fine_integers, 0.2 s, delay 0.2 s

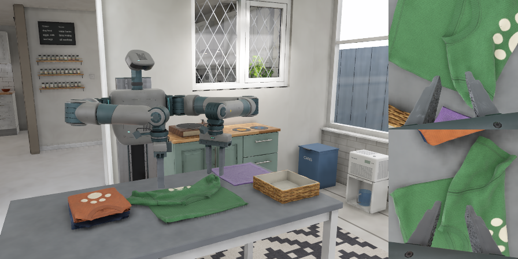R 682 -8 96, 0 0 -100, -98 18 0, 45. L 631 237 95, -1 0 -100, -74 -68 1, 45. Base. Camera 1800 -228 517, -94 30 -19, 31 95 -1
68228,-845,9589,20121,-24095,37,4493,63131,23680,9467,28707,-12637,-90,4509,0,0,0

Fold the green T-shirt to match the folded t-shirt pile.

68494,-497,9322,19361,-24749,4,4493,63527,23526,9252,28724,-12765,60,4509,0,0,0
